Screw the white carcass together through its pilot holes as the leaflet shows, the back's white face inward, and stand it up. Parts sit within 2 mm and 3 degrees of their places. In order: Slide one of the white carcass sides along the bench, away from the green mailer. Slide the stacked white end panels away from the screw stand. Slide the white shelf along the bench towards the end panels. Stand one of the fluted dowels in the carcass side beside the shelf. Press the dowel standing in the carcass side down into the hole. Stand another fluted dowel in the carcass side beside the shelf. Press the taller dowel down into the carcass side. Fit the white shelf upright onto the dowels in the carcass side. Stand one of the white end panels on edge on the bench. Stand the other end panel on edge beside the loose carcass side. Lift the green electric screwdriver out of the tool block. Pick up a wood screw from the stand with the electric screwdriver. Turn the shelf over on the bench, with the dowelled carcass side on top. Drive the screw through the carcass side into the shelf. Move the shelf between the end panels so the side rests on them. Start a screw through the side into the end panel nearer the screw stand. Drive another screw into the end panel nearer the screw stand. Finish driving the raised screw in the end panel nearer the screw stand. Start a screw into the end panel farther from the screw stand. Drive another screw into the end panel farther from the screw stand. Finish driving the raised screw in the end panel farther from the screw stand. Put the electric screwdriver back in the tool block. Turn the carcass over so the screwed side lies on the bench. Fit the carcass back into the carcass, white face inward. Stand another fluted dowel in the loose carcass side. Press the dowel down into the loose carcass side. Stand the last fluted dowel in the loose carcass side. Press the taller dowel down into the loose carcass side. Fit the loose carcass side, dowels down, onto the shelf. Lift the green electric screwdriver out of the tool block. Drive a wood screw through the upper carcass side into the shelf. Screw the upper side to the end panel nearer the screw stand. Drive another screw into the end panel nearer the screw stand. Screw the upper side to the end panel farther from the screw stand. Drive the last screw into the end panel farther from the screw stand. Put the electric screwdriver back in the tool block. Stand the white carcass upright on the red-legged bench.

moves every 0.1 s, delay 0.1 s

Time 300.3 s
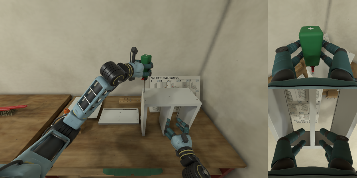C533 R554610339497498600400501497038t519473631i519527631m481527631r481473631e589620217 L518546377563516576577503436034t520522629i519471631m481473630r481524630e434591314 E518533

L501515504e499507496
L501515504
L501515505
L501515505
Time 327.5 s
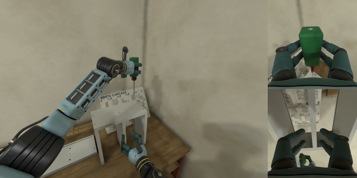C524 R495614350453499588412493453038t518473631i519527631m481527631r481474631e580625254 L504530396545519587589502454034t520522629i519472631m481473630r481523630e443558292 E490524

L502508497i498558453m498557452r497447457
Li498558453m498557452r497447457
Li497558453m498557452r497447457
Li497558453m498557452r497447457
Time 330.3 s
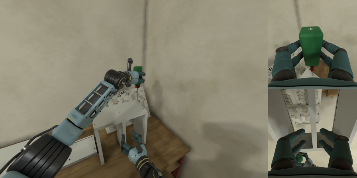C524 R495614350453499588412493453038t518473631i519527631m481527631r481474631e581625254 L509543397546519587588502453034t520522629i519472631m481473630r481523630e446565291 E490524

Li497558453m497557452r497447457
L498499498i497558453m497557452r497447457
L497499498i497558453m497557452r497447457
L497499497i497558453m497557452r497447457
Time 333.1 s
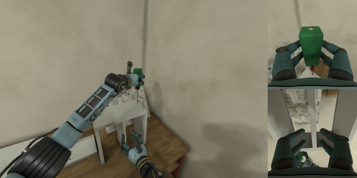C524 R495614350453499588412493453038t518473631i519527631m481527631r481474631e581625255 L509546398546518587588502453034t520522629i519472631m481473630r481523630e445568292 E490524

hold
L499500497
hold
hold
L498495498
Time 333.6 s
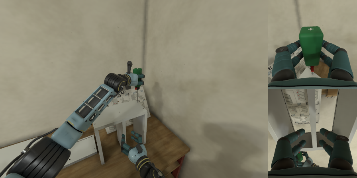C524 R495614350453499588412493453038t518473631i519527631m481527631r481474631e581625255 L509546398546518587588502453034t520522629i519472631m481473630r481523630e444568292 E490524

L495490498
L487484500499499501500
L476481502500497501500
L460488505500495501500
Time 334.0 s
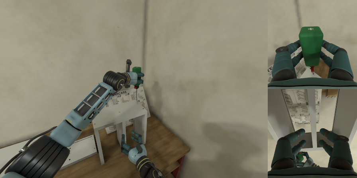C524 R495614350453499588412493453038t518473631i519527631m481527631r481474631e581625254 L507543398545519587589502454034t520522629i519472631m481473630r481523630e444567292 E490524

L446499508500493501500
L434510512500491501500
L428519513500490501500
L424525514500489500500e469519493
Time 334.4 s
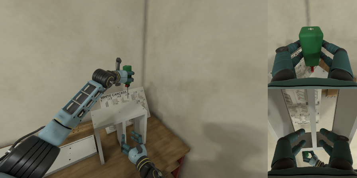C524 R495614350453499588412493453038t518473631i519527631m481527631r481474631e581625255 L491543401538519590592503460034t520522629i519472631m481473630r481523630e437566292 E490524

L424527513500489500500e471520491
L424530512500489500500
L424532511500488500500
L425534510500488500500
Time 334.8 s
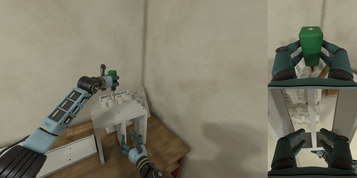C524 R495614350453499588412494453038t518473631i519527631m481527631r481474631e581625254 L467552406528519594596503471034t520522629i519472631m481473630r481523630e428573289 E490524

L426535508500488500500
L427538506500489500500
L428540504500489500500
L430542502500489499500
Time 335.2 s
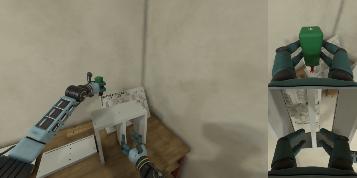C524 R495614350453499588412494453038t518473631i519527631m481527631r481474631e581625254 L444564410516519597599502483034t520522629i519472631m481473630r481523630e420578286 E490524

L431545500500489499500
L433547497500489500500
L435547494500489500500
L440547491500489500500
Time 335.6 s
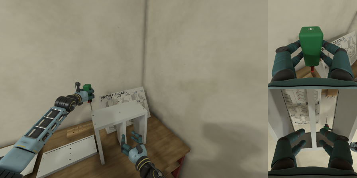C524 R495614350453499588412494453038t518473631i519527631m481527631r481474631e581625254 L422578410505519598600502495034t520522629i519472631m481473630r481523630e414582282 E490524

L446545489500490500500
L455541489500491500500
L465537489500493501500
L476529491
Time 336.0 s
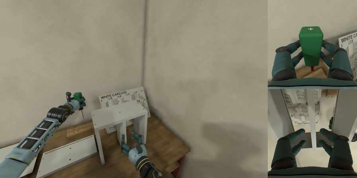C524 R495614350453499588412494453038t518473631i519527631m481527631r481474631e581625254 L405592408495519598600502505034t520522629i519472631m481473630r481523630e410588277 E490524

L486523494500497501500
L494515496
L499511497500499500500
hold
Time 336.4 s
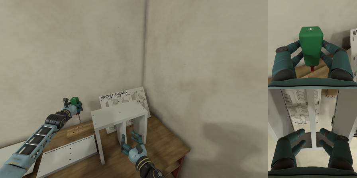C524 R495614350453499588412494453038t518473631i519527631m481527631r481474631e581625254 L400600406492519598600502508034t520522629i519472631m481473630r481523630e410591276 E490524

hold
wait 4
L502498499
L503498499
hold
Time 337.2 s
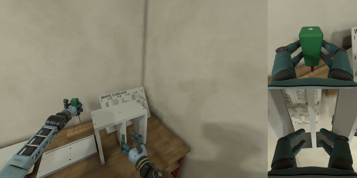C524 R495614350453499588412494453038t518473631i519527631m481527631r481474631e581625254 L399601406491519598600502509034t520522629i519472631m481473630r481523630e410591276 E490524

L503497498
hold
hold
hold
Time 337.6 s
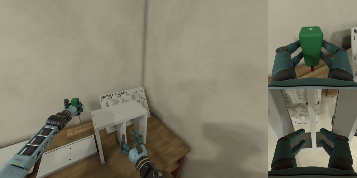C524 R495614350453499588412494453038t518473631i519527631m481527631r481474631e581625254 L400601407491519598600502509034t520522629i519472631m481473630r481523630e411591276 E490524

L502503498
L502508499501500500500
L502513499
L502514499
L501514499
